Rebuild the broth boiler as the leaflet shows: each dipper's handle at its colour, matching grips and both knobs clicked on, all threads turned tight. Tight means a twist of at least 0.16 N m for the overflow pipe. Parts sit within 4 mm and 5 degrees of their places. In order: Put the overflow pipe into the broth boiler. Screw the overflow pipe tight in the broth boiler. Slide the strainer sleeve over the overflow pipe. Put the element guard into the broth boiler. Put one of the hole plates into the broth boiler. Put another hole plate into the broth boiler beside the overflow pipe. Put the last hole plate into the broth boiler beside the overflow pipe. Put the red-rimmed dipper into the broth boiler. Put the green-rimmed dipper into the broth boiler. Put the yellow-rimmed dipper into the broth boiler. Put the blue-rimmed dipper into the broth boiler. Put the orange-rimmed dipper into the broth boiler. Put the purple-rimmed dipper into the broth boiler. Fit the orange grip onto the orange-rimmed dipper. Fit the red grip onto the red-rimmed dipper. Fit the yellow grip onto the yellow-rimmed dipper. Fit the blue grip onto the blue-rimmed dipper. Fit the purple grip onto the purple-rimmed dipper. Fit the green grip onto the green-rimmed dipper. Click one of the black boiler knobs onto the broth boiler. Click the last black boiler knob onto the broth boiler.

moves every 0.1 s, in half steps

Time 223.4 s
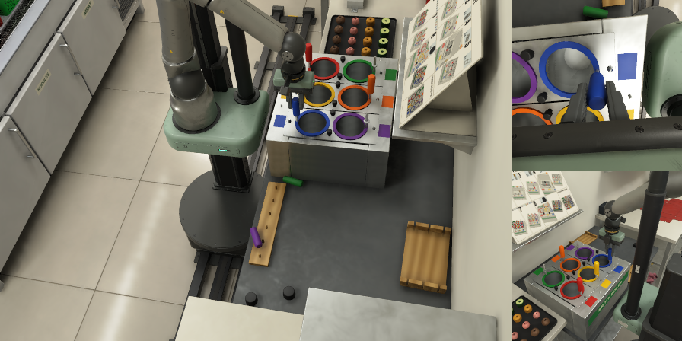C553 R498809538500600500402500521023e423706563

hold
R499500501500500500517
hold
R500500500
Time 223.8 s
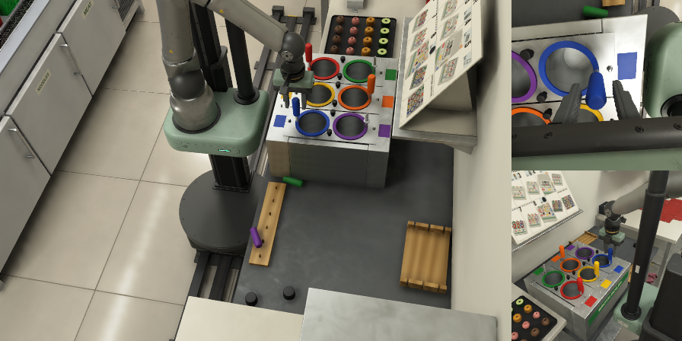C553 R498809538500600500402500521040e423706563

hold
R500496500
R500470500
R499446496
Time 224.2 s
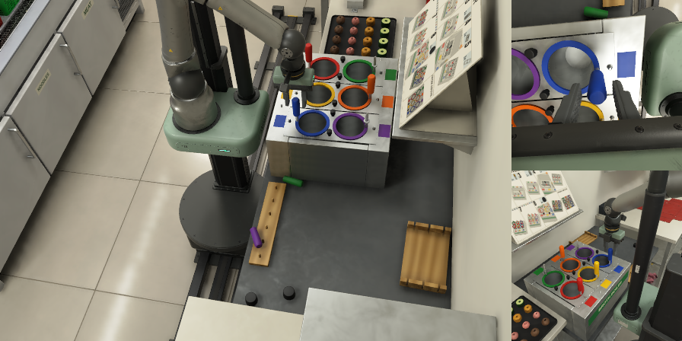C553 R498805538500600500402500521040e422706565

R486458472
R473488439
R463522415508494500500
R456546405517488503500
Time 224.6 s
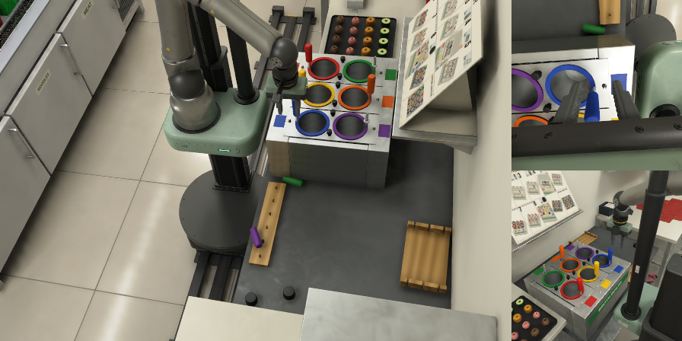C553 R492804524500600505402499518040e422706566

R453558400523484503500
R453558402524480501500e503520373
R452556404527478499500
R453554402530478499500
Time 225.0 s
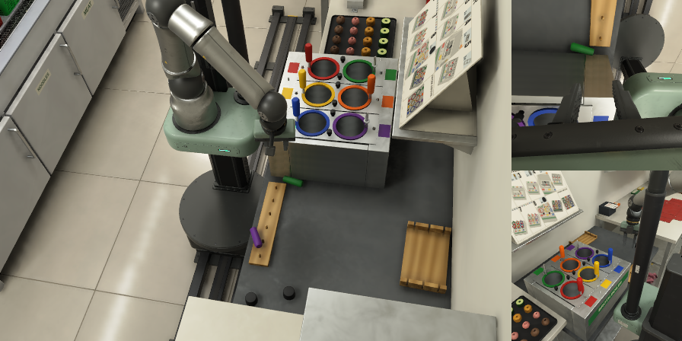C553 R481817502498597525400497503040e422710538

R455554404531478497500
R455554404533478496500
R452554404533478496500
R455554404531478494500
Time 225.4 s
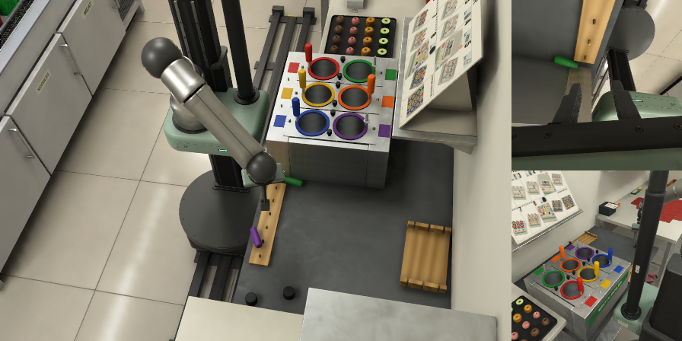C553 R471829481495588547401502485040e419725509

R455554404531480492500
R455556404530482493500
R460562412527484493500e494616412
R472570426523486492500e499616428
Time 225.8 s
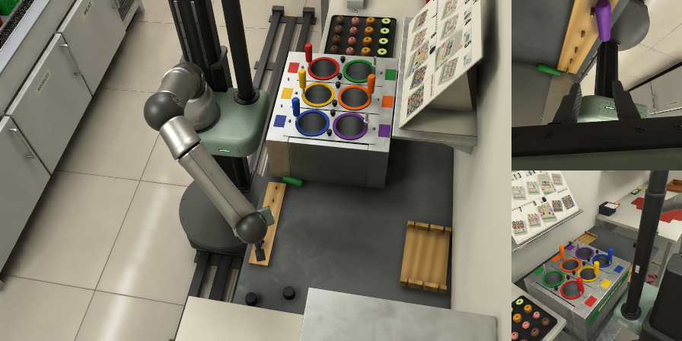C553 R462842461493576565404513474040e417749486

R484574450516490493500e507598448
R497570475510494496500e513576465
R504552490
R504538496
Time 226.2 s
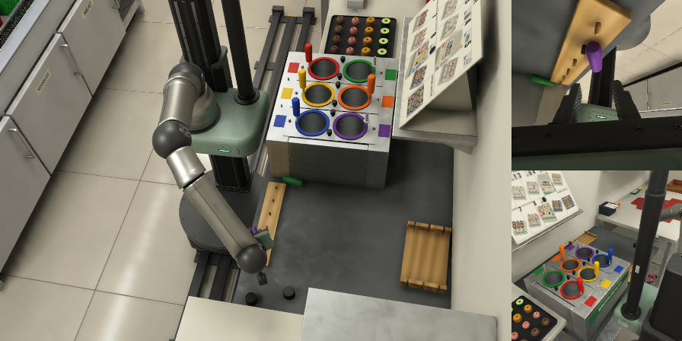C553 R461855456492571570406518472040e418767478

R504518499
R503506500
hold
hold
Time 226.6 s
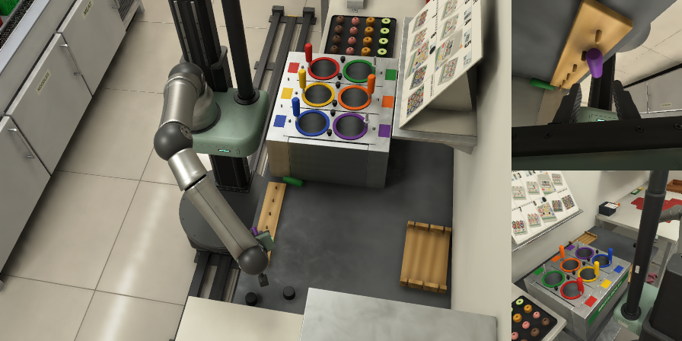C553 R461857456492572569406518472040e419768477

R497516520497500506500
R496534538494500511500
R499538538493502510500
R500536528494502508500
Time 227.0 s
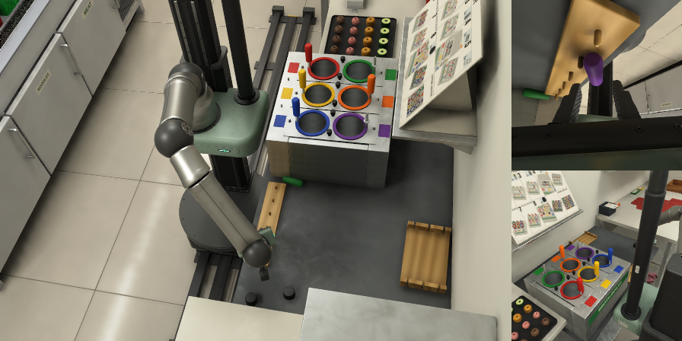C553 R461863462488574567405510472040e420766478

R501534516
R504532507
R500520500
R500506500
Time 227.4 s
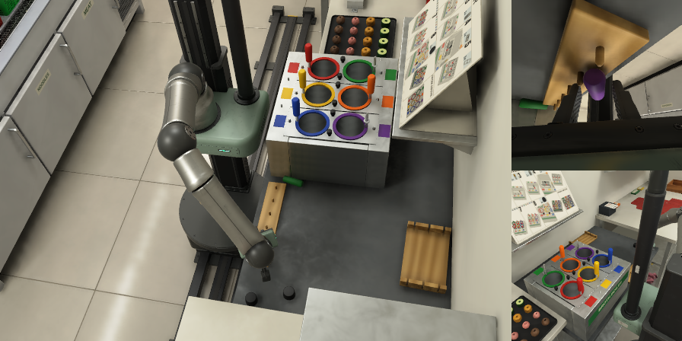C553 R461869464487574566404509472040e421768477

hold
hold
R500500500500500500460
hold
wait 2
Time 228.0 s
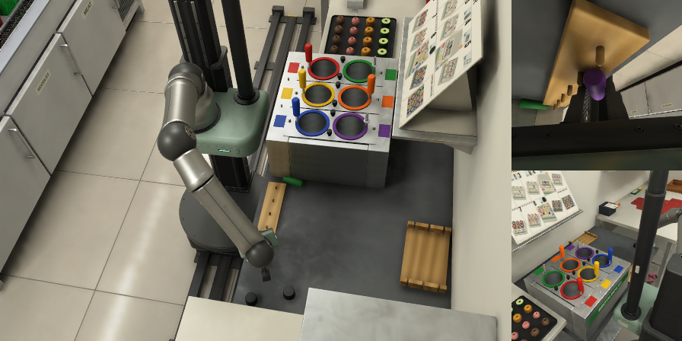C553 R461869464487574566404509472022e421768477

R500496500
R500474500499500499500
R501448499496500499500
R503422500490498496500
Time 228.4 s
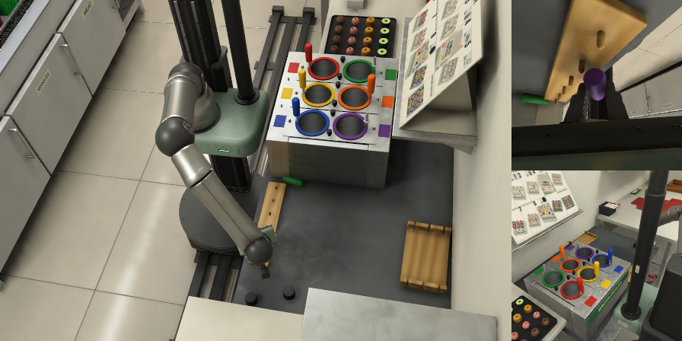C553 R461863464488575565405509472021e421764479

R510404504483498492500e475412542
R524394513476498487500e475400557
R537394520472498486500e483396568
R557404531470498484500
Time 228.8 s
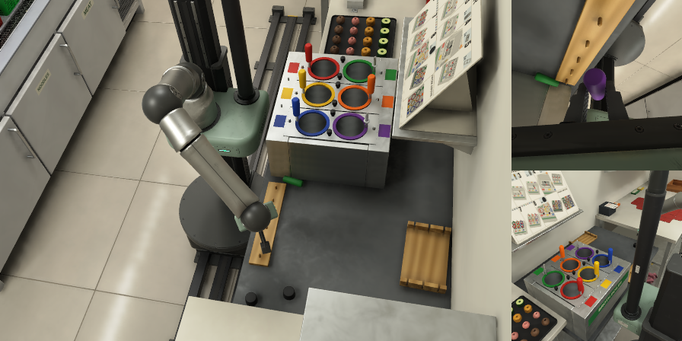C553 R466841466493586551406512468021e416742491

R569418541467498484500
R581434550465496482500
R589446555462496482500
R592458558462496482500
